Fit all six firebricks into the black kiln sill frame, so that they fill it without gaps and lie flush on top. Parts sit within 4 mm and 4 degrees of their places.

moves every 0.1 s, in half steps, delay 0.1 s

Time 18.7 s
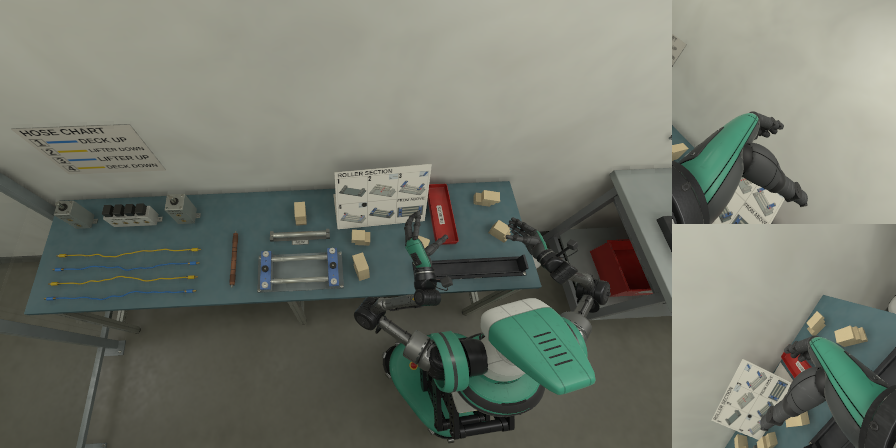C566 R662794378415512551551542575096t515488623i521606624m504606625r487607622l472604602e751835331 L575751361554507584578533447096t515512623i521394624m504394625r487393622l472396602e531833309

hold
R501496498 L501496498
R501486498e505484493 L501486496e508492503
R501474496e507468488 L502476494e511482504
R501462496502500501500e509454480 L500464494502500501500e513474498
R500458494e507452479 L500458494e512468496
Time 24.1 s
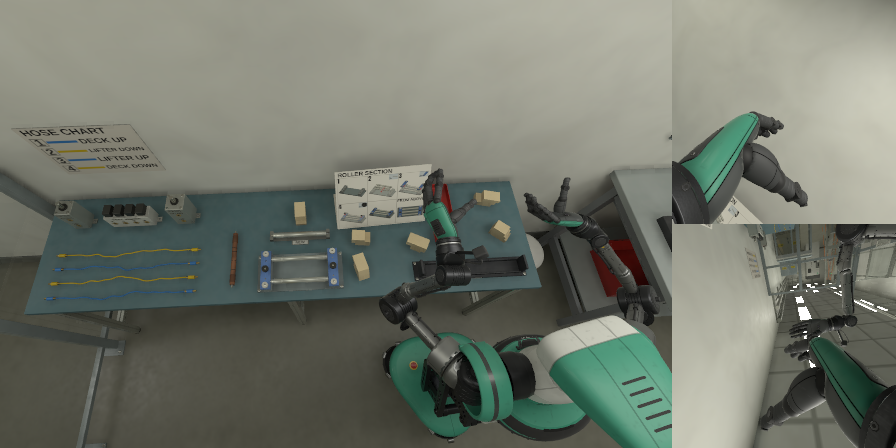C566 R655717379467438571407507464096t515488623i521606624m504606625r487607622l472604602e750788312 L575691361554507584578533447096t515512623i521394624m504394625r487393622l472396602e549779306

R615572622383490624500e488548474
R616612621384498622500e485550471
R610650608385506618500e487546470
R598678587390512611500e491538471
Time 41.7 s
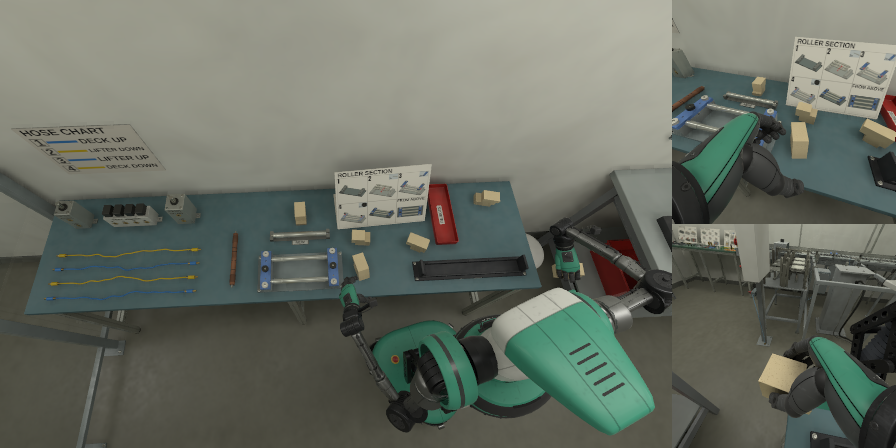C566 R731832354553584495492499400044t515518624i521577625m504577625r488577621l472576609e744761314 L520830331550579536559500419076t515499625i521408626m504407625r488407622l472406607e556824228

B540547550
B535541545
B529534537
B521524526
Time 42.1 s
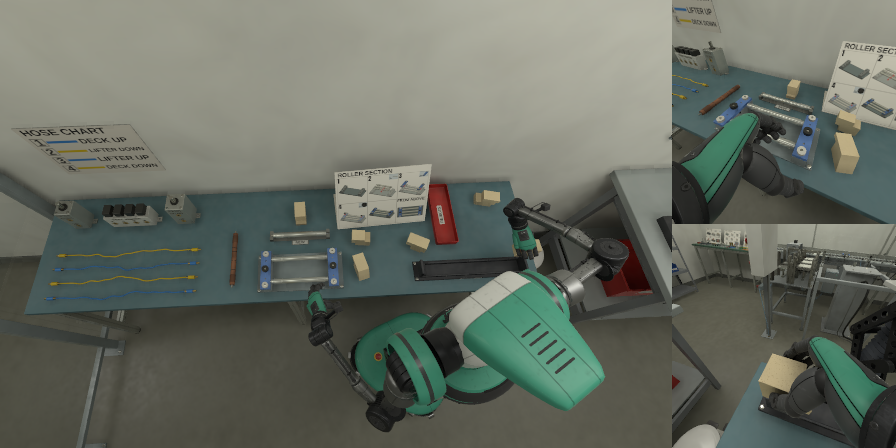C566 R696832377554584502506498400044t515518624i521577625m504577625r488577621l472576609e714761339 L490831325545579542569500428076t515499625i521408626m504407625r488407622l472406607e539824228

Rt501531491m500491498r500496500 B512514515
hold
hold
hold
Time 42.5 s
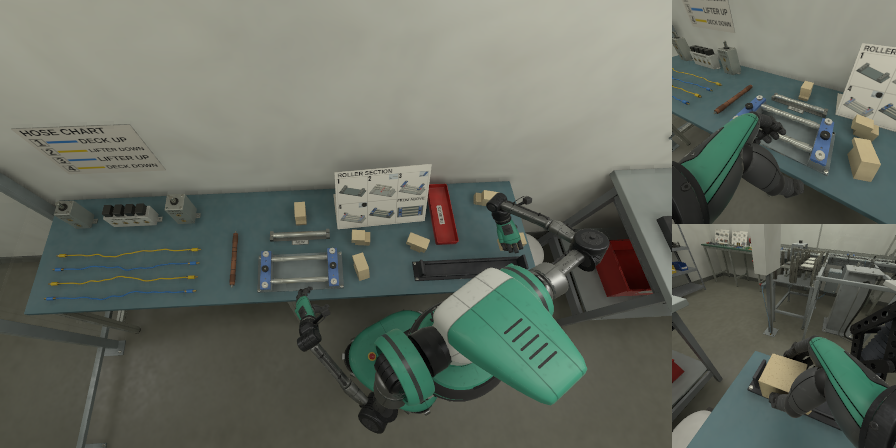C566 R686832382554584504509499400044t515518624i521577625m504577625r487577622l472576609e702761348 L483831322543579544572500430076t515499625i521408626m504407625r488407622l472406607e533824227

hold
hold
hold
hold
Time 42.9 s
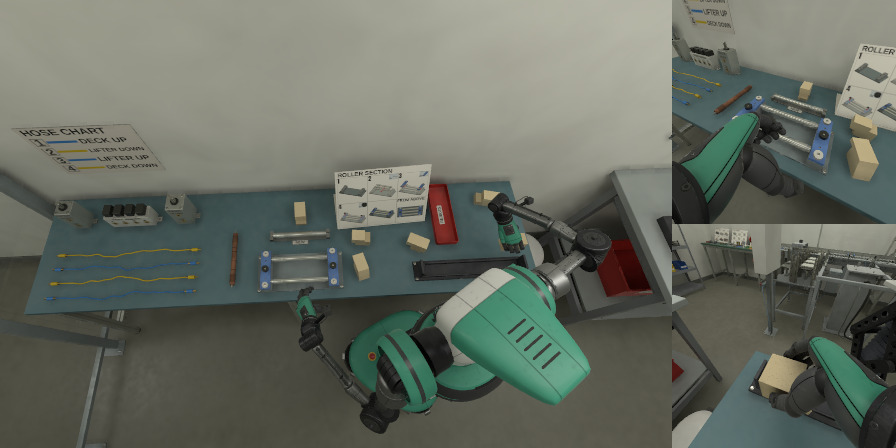C566 R686832382554584504509499400044t515518624i521577625m504577625r487577622l472576609e702761347 L483830323543579544572500430076t515499625i521408626m504407625r488407622l472406607e533824227

hold
hold
hold
R513516471
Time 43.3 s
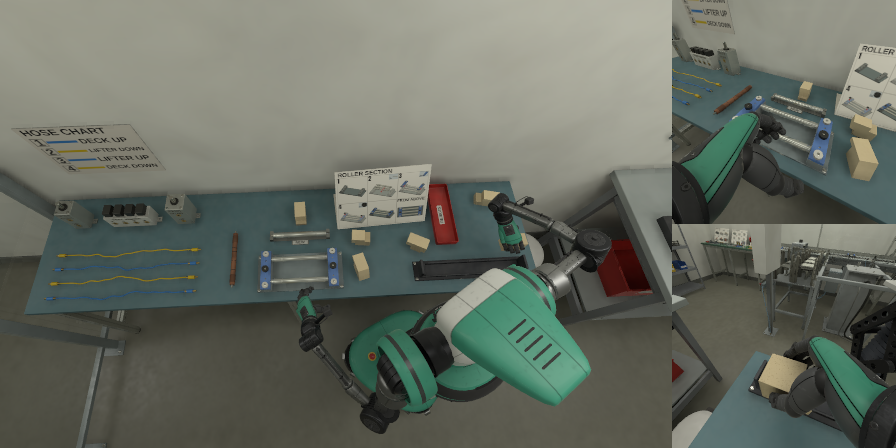C566 R687832382553584504509499400044t515518624i521577625m504577625r487577622l472576609e702761347 L484830322543579544572500430076t515499625i521408626m504407625r488407622l472406607e533824227

R525536443
R534550429503500499500
R531554439
R525560460
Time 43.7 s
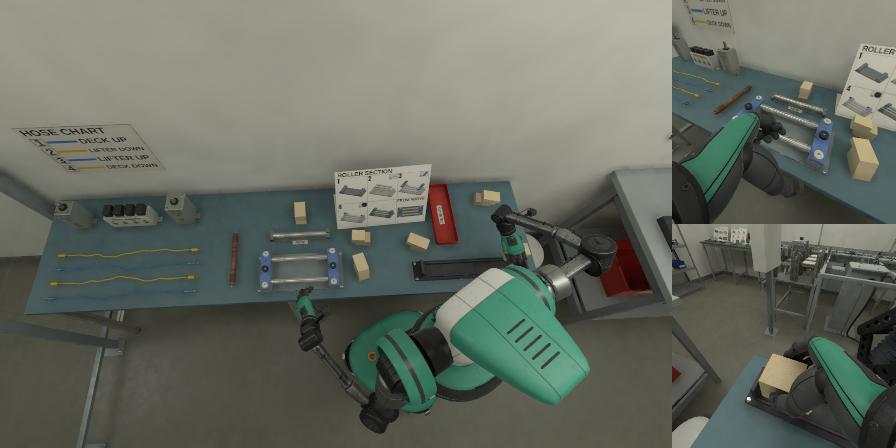C566 R691839372554584505509500400044t515518624i521577625m504577625r487577622l472576609e705759342 L483830322543579544572500430076t515499625i521408626m504407625r488407622l472406607e533824227

R518562481
R512564496
R509560499500500500500
R504540499
